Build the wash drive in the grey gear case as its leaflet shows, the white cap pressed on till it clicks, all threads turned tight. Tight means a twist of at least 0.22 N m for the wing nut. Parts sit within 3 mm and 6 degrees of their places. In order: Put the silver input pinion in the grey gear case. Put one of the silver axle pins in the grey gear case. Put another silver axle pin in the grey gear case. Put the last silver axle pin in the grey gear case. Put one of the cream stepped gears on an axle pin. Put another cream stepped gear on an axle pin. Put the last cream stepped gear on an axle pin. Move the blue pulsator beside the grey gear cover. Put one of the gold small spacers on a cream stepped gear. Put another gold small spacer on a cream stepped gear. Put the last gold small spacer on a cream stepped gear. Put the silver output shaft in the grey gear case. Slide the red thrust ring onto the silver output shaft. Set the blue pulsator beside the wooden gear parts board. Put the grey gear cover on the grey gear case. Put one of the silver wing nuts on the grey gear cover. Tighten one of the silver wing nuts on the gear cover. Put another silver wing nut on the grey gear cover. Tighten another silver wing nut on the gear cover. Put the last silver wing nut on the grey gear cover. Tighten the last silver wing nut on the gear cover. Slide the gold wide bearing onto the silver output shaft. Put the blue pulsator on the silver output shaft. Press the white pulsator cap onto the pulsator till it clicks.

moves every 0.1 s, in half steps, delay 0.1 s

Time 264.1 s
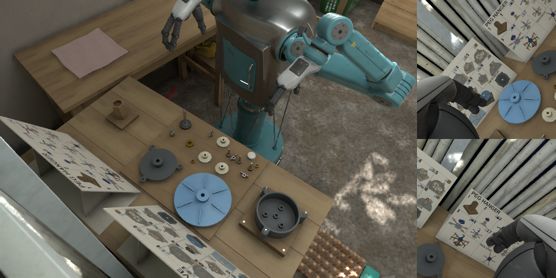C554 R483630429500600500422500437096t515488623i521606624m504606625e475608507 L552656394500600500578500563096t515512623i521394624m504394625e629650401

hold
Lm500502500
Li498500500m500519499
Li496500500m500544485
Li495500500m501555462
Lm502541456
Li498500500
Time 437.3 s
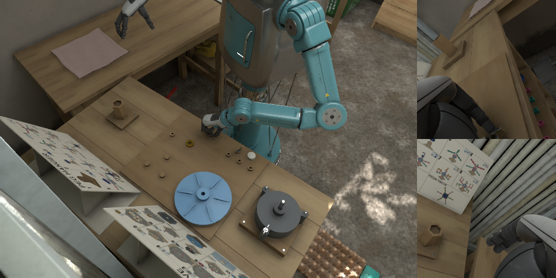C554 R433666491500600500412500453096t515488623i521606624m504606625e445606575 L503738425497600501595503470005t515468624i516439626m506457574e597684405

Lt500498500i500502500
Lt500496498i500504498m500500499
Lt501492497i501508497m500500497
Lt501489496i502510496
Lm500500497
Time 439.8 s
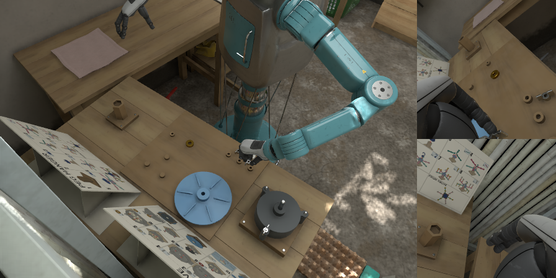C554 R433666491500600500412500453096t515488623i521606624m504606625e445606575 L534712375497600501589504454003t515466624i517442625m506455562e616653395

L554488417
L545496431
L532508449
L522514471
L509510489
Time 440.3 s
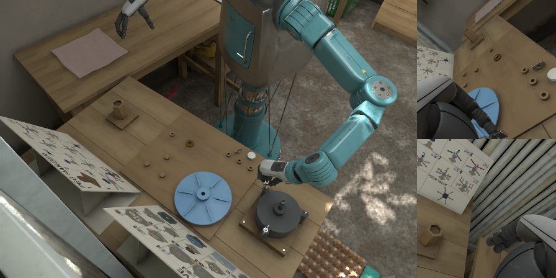C554 R433666491500600500412500453096t515488623i521606624m504606625e445606575 L546710356497600502589503454003t515466624i517442625m506455562e614651393

hold
L500500500
Lt503490497i500509497
L500502500
L497506500
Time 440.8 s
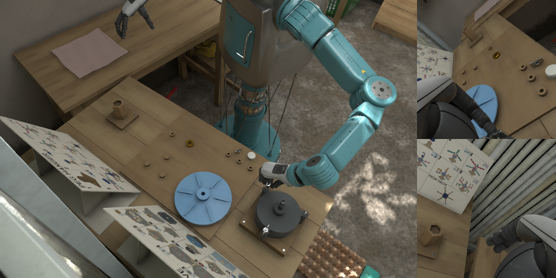C554 R433666491500600500412500453096t515488623i521606624m504606625e445606575 L547711356498600501589503454003t516466624i516442625m506455562e614651393

L497508500
L498510499
L500510500
L500510500
L500510500
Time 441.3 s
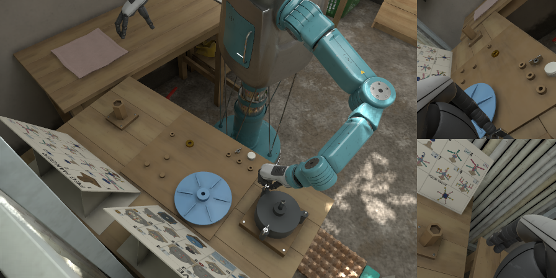C554 R433666491500600500412500453096t515488623i521606624m504606625e445606575 L546713356498600501589503454003t517466624i516442625m506455562e613652392

L500510500
L500508500
L500510500
L500508500
hold
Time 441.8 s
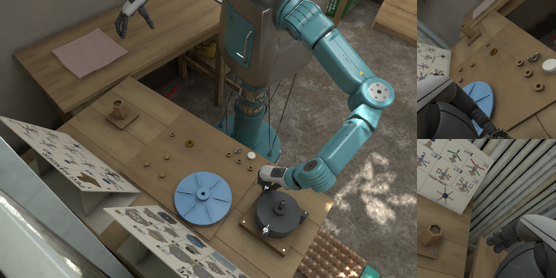C554 R433666491500600500412500453096t515488623i521606624m504606625e445606575 L546716356498600501589503454003t517466624i516442625m506455562e612652392

Lt500490497
L500500500
hold
Lt500495499i501505499
L500498500t500499500i500501500
L500496500500494500500t500501500i500499500e506496502
L503496500500480500500t501501500i500499500e518502515
L504494501500468500500t501502500i500498500
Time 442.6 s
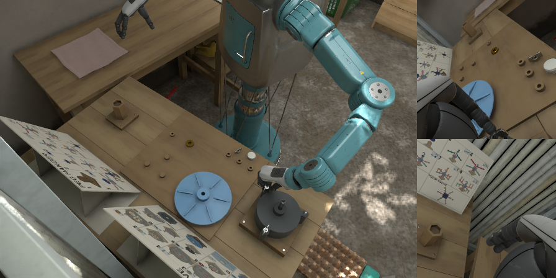C554 R433666491500600500412500453096t515488623i521606624m504606625e445606575 L546716356498600501590503457005t517468624i516440626m506455562e613652392

L504496501500462500500t500503500i499498500
L502500501500462500500t499508500i499491499m500500502
L500500500502464501500t498513500i499484499m500501507
L501500493502464501500t498510500i500487500m500501505
L504500483500462500500i500494500m500501507e515498513
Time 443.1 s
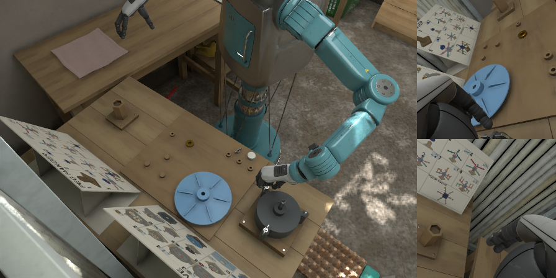C554 R433666491500600500412500453096t515488623i521606624m504606625e445606575 L547715356497600501599503490020t516477625i515428625m506456566e620655399

L511500475500462500500m500500506e515496513
L521500478500464500500m500500505e519498518
L528500492500464500500m500500503e526508532
L528502513500464500500e531520547
L520500522498470499500e527522546
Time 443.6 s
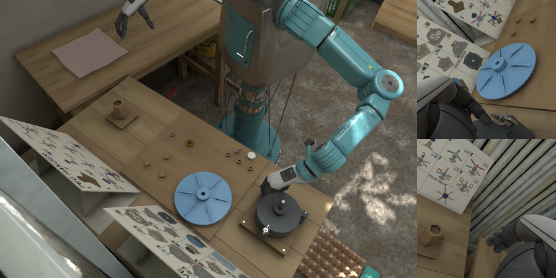C554 R433666491500600500412500452096t515488623i521606624m504606625e445606575 L552715352497600500597503525025t515481624i515425625m506456573e625656405

L510500513
L503500503500496500500
hold
hold
L485500508500486500500e498512506
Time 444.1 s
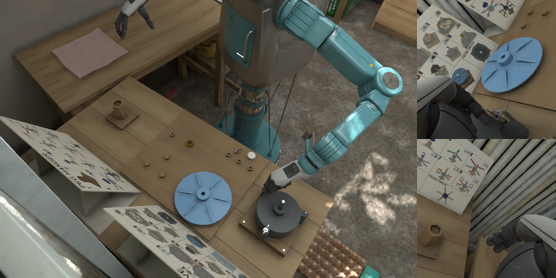C554 R433666491500600500412500453096t515488623i521606624m504606625e445606575 L554715354497600499594503535025t515481624i515425625m506456574e629659411

L469502516500470500500e495526512
L468500528500464500500e497530519
L476500538500466500500e502526525
L494498539500476500500
L512500536500488500500
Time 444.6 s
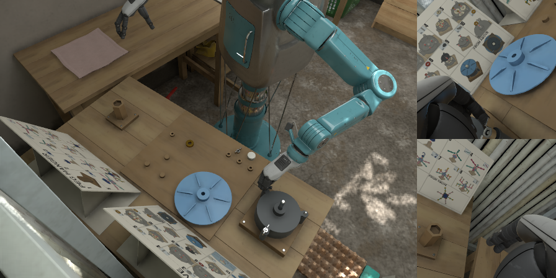C554 R433666491500600500412500453096t515488623i521606624m504606625e445606575 L548715360498600498581503558026t515481624i514424625m506456574e628664415

L525500526i502502500
L533502514
L535502495i501506500
L531502482
L520502470i500507500
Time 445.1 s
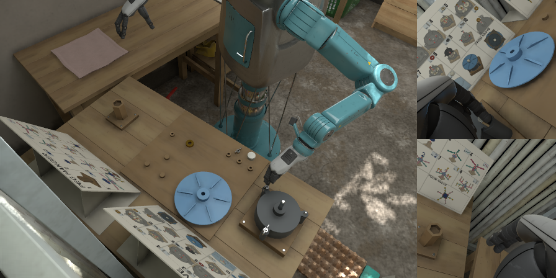C554 R432666491500600500412500453096t515488623i521606624m504606625e445606575 L555715363497600498580503561026t515481624i516422626m506456574e632665422

L508502462i499504500
L491500464
L477500471i498498500
L467500486i498496500
L465502502i498494500
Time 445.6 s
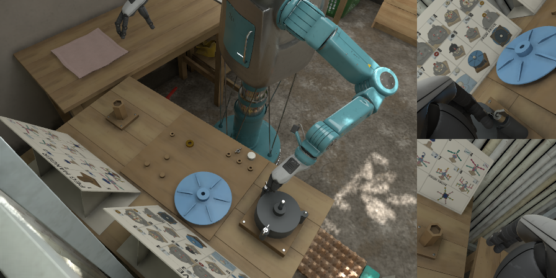C554 R433666491500600500412500453096t515488623i521606624m504606625e445606575 L553715356498600499579503561022t515481624i516432625m506456574e630664417

L469500518i499493501
L478500529i500493501
L495500535i500495500
L509500536i501498500
L522500526
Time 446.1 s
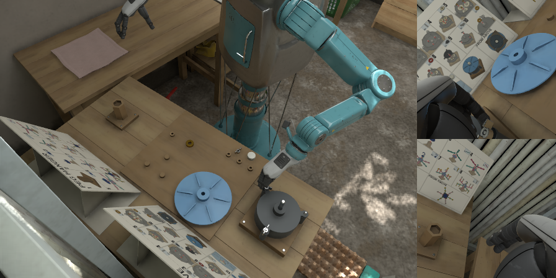C554 R433666491500600500412500453096t515488623i521606624m504606625e445606575 L549716362498600498579503561027t515481624i514421626m506456574e629665416

L531502516i502503500
L534502500i502506499
L533502486i501508499e508498512
L524502471i499509499e495512503
L512502463i499507499e488512490
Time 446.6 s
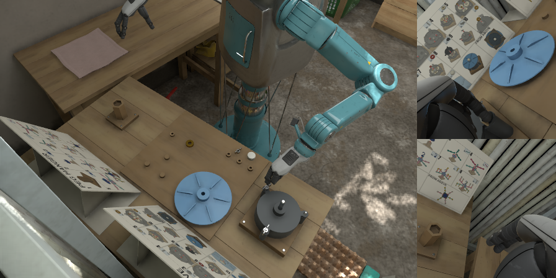C554 R432666491500600500412500453096t515488623i521606624m504606625e445606575 L555716363497600499580503560026t515481624i517423625m506456574e632665422

L495500462i498503500
L480500471
L470500483i498497501
L466502497i498494501
L468502513i499493501
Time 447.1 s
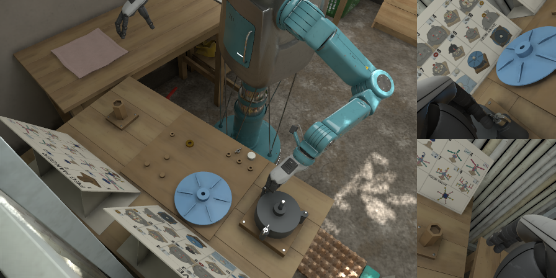C554 R433666491500600500412500452096t515488623i521606624m504606625e445606575 L552716356498600498579503561022t515481624i515432625m506456574e629666417

L474500525i500493501
L487500534i500494501
L503500537
L520500529i501500500
L530500520
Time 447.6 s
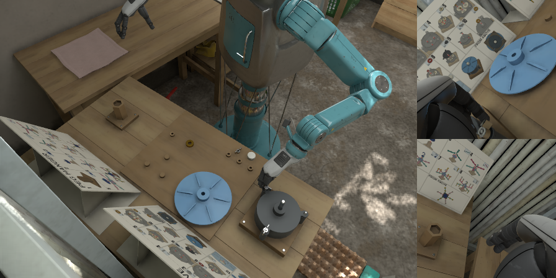C554 R433666491500600500412500453096t515488623i521606624m504606625e445606575 L549716363498600498579503561027t515481624i514420626m506456574e628668419

L533502504i502505499
L533502489i501508499
L527502473i500509499
L518502463i499508499
L501502462500498500500
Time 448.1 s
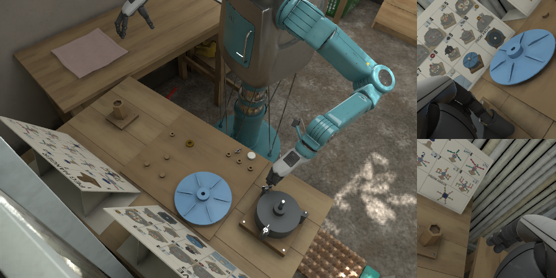C554 R433666491500600500412500453096t515488623i521606624m504606625e445606575 L556716362498600499580503560024t515481624i517427625m506456574e632667423

L483500467i498500500
L471500478i498497500
L465500492i498495501
L467500509i499493501
L472500524i499493501
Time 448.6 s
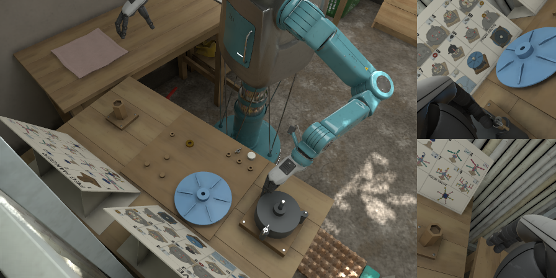C554 R433666491500600500412500453096t515488623i521606624m504606625e445606575 L551716356498600499579503561022t515481624i515430625m506456574e628666416

L485500534i500494501
L499500538i500496500
L516500531i501499500
L526500522i501502500
L533502507i502505500
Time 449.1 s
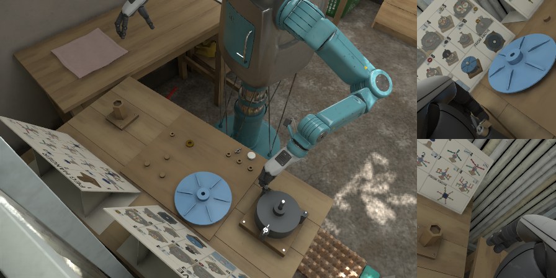C554 R433666491500600500412500453096t515488623i521606624m504606625e445606575 L550716364497600498579503561028t515481624i514419625m506456574e629668420

L535502493i501507500
L529502477i501509499
L522502464i499510499
L505502460
L487500466i498501500
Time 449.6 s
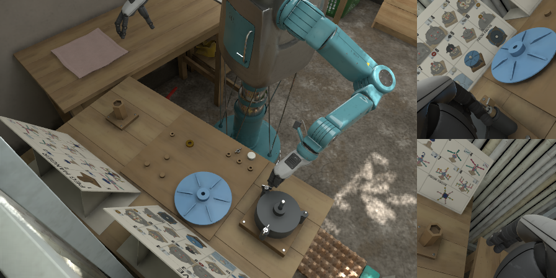C554 R433666491500600500412500452096t515488623i521606624m504606625e445606575 L557716360497600499580503560023t515481624i517429625m506456574e632666422

L472500477i498498500e484494466
L466500490i498495501
L469502506i498493501
L476502519i499492501
L485500518
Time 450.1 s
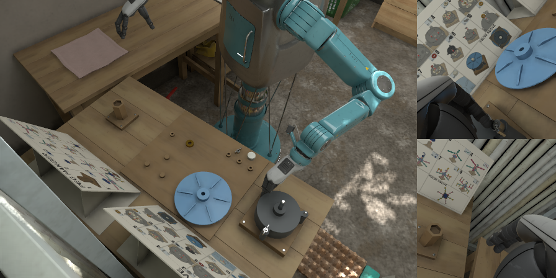C554 R433666491500600500412500453096t515488623i521606624m504606625e445606575 L550716357498600498579503561023t515481624i514428625m506456574e628666415

Li500495500
hold
Li501499500
L497500500t500497500i502503500
L491500489t500491500i502510500
L486500483t500489500i501512500
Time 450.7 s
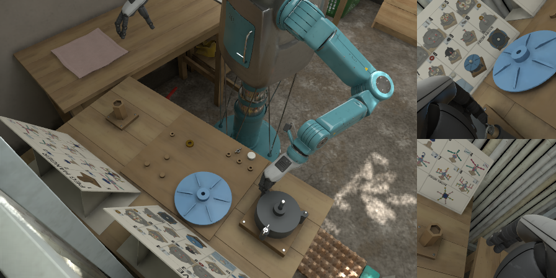C554 R433666491500600500412500453096t515488623i521606624m504606625e445606575 L549716358498600498579503561026t515480624i514423625m506456574e628666416

L489500485t500496500i501511500
Lt500496500i500505500
Lt500499500i500501500
Lt500494499i501503499m500500499
Lt500494498m500500497
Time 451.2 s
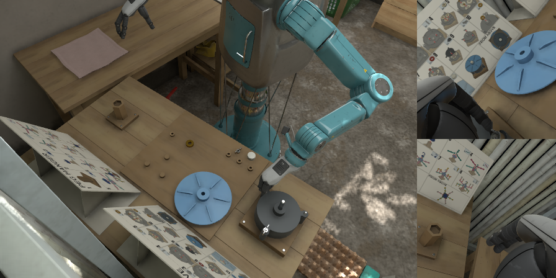C554 R433666491500600500412500453096t515488623i521606624m504606625e445606575 L547716356497600499579503561012t516473625i515435625m506456574e626666413

L500502500500506500500t499496499i500502499
L500502500498536499500t499494498i500504499m500500497
L500500500498568499500t499494499i500505499m500500497
L498500499498582499500t499495499i500504499m500500497e482474459
L498500499498586499500t499497499m500500497
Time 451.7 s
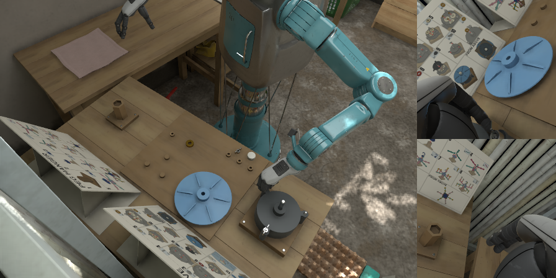C554 R433666491500600500412500453096t515488623i521606624m504606625e445606575 L547717356498600499592502538008t517470624i515436625m507456570e626661409

L500500500497584500500t498496499m500500497
L500500500497578500500t498494499i501505499
L499500502498568499500i501506499m500500498
L499500502498560499500t497492498i501508498m500499498
L500500503498552499500t496491498i501509498m500499498e465470461
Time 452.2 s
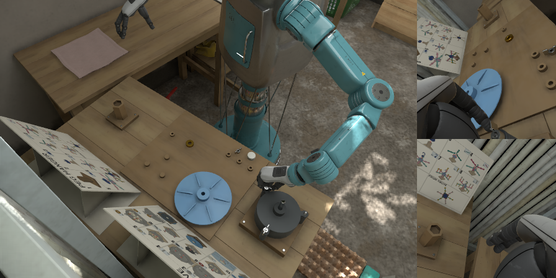C554 R433666491500600500412500453096t515488623i521606624m504606625e445606575 L547717355497600498595502468009t520470624i515436625m507456566e616658397

L500500503498546499500t496490497i502510497m500499498
L502500504498540499500t495490497
L502500504498534499500m500500499
L502500504501522498500
L503500505501510498500
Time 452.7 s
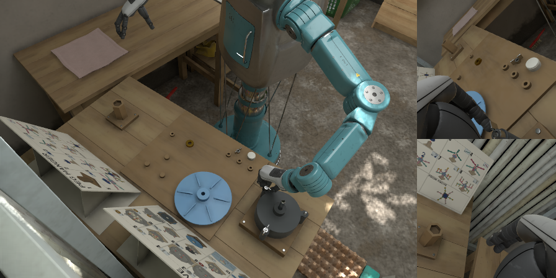C554 R432666491500600500412500453096t515488623i521606624m504606625e445606575 L546717355497600498575501434008t523468624i515436625m507455563e608652389

hold
hold
L502498501500500500500
hold
hold
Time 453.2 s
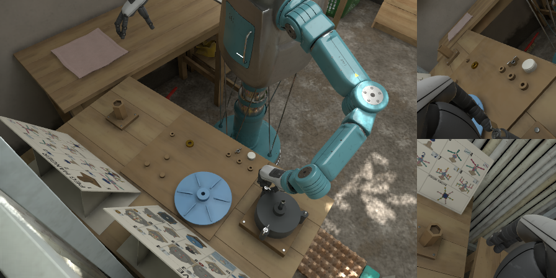C554 R432666491500600500412500453096t515488623i521606624m504606625e445606575 L547716355497600499574502432008t523468624i515436625m507455563e607652389

hold
L500500500500500500500
hold
hold
hold
L502498501500498500500
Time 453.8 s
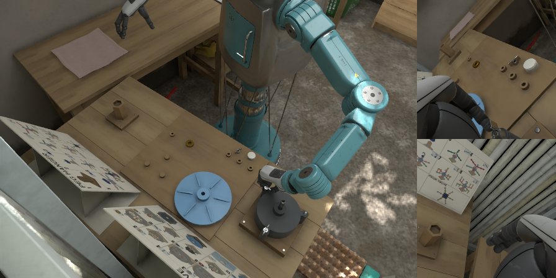C554 R433666491500600500412500453096t515488623i521606624m504606625e445606575 L547717355496600499574502433007t523468624i515436625m507455563e607652389

L501500506501476498500t493493498i501509498m500500501
L502498507501454498500t493498499i501504499m500500502
L503476505500462500500t493503500i500499500m500500506
L502450501t495505501i500497501m499501509
L500424500t496506501i500498500
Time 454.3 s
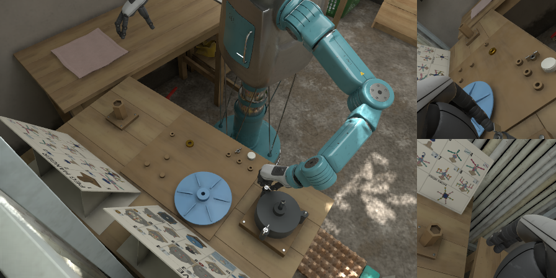C554 R433666491500600500412500452096t515488623i521606624m504606625e445606575 L547713356497600498589502454008t517468624i515436625m507455567e613654394

L500412500
L502412501t500501500m500500502
L500420500m500500502
L500436500e499484494
L500454500e498484493
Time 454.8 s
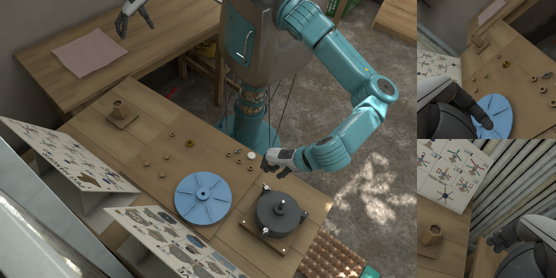C554 R433666491500600500412500453096t515488623i521606624m504606625e445606575 L547691356497600498589502454013t515473624i515433625m506456574e615651394

L500476500
hold
hold
hold
hold
L500506500501496496500
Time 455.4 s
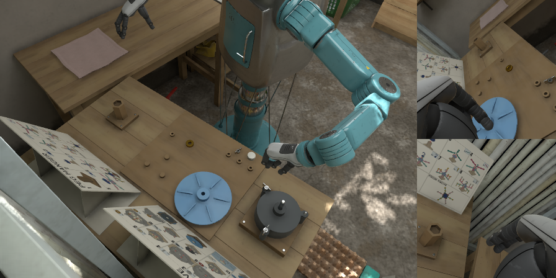C554 R433666491500600500412500453096t515488623i521606624m504606625e445606575 L547687356497600498588502453013t515473624i515433625m506456574e615649393

L500516500502492491500e497506500
L500526500503486487500e494516501
L500534500503480481500e490522499
L496542502502474476500e486524498
L489546501502468473500e481526497
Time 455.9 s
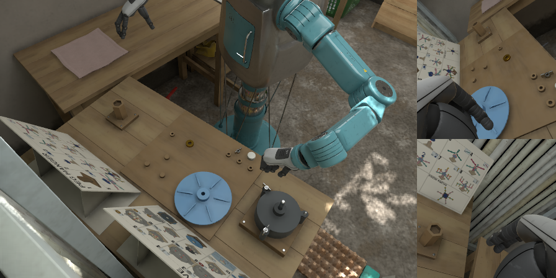C554 R433666491500600500412500453096t515488623i521606624m504606625e445606575 L547693356510600501593491465013t515473624i515433625m506456574e614652393

L483550499497462472500e477530496
L474548497493460474500e471534497
L464544496489456475500e465536495
L453538497485454477500e458536494
L439534504481452482500e453538494
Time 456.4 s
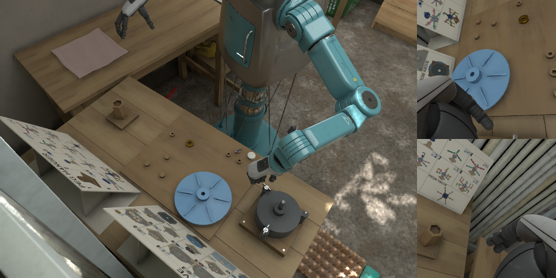C554 R433666491500600500412500453096t515488623i521606624m504606625e445606575 L542706355534594505594466502013t515473624i515433625m506456574e606660392

L424528522479452491500e450544500
L413524545483454499500e445552506
L403514563485458506500e441552511
L399502572486460514500e439548514
L399488574486464520500e439542514
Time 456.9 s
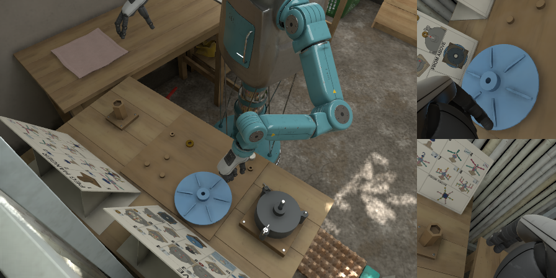C554 R433666491500600500412500453096t515488623i521606624m504606625e445606575 L519711366536593505582466545013t515473624i515433625m506456574e591672392

L403476573487468525500e437536513
L410468568490470528500e440528512
L422462560491474529500e446520512
L434462551493480528500e453514510
L450466541495484522500e462510508
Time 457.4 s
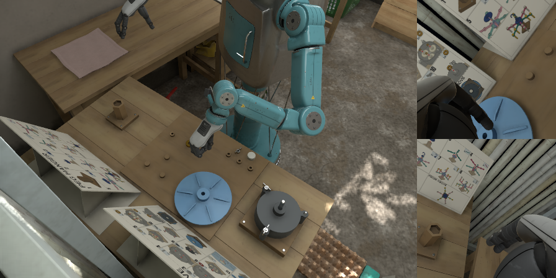C554 R433666491500600500412500453096t515488623i521606624m504606625e445606575 L494704384511599501571491569013t515473624i515433625m506456574e575681395

L464474530497490516500e473506504
L480484517498494512500e487502503
L494494508
L499500502
hold
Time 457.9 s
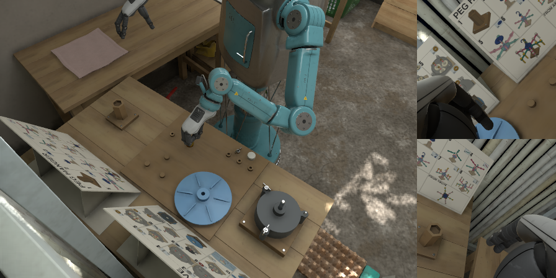C554 R433666491500600500412500452096t515488623i521606624m504606625e445606575 L487699389500600500567500575013t515473624i515433625m506456574e568682397

hold
L506494502500514500500t500501500
L510490503500526500500
L513494503502534501500
L512500505502538501500
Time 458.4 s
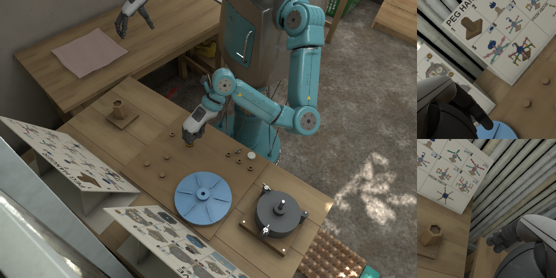C554 R433666491500600500412500453096t515488623i521606624m504606625e445606575 L488698390500600500576500565013t515473624i515433625m506456574e571681395

L513504506500538500500
L515506504500536500500
L516506506502538501500
L516508506502538501500
L516508506500538503500
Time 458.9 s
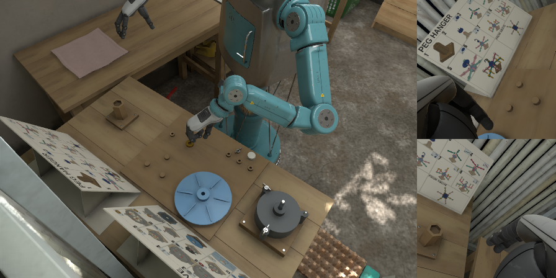C554 R433666491500600500412500453096t515488623i521606624m504606625e445606575 L492699392499600500594501535013t515473624i515433625m506456574e582676392

L516510506500538503500
L518512507500536500500
L519512508500536500500
L522514508502538501500
L522514508502538501500
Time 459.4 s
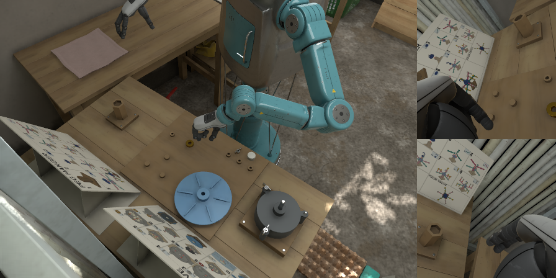C554 R433666491500600500412500453096t515488623i521606624m504606625e445606575 L497702394498600500600502500013t515473624i515433625m506456574e591670390

L524516509500538500500
L528518510500538500500
L532522511500538500500
L534526513500538500500
L543532517500538500500
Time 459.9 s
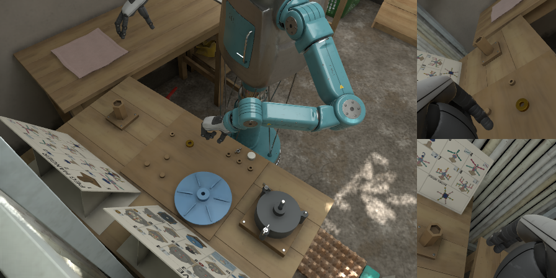C554 R433666491500600500412500453096t515488623i521606624m504606625e445606575 L504707396498600501594502465013t515473624i515433625m506456574e597665390

L551540520502536501500
L565554525502530501500e543498520
L572564529500524500500e551502530
L569566529500516500500e548504533
L559562523e541508535
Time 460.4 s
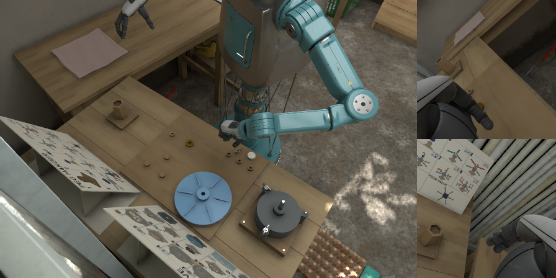C554 R433666491500600500412500452096t515488623i521606624m504606625e445606575 L521721403497600502580504440013t515473624i515433625m506456574e607664394

L541554516
L524542509498500499500
L510524503
hold
L500500500
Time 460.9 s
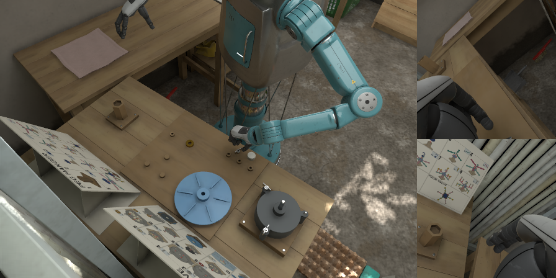C554 R433666491500600500412500453096t515488623i521606624m504606625e445606575 L529732406498600502579503439013t515473624i515433625m506456574e614666400

hold
L500502500
L500514497
L498526496
L500530497
L500526500
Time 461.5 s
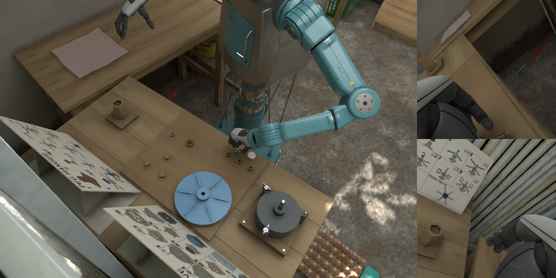C554 R433666491500600500412500453096t515488623i521606624m504606625e445606575 L528735405498600502579503439013t515473624i515433625m506456574e613668401

L500514500
L500504500
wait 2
Lt500495500i500504500
hold
Lt500495500i500504500
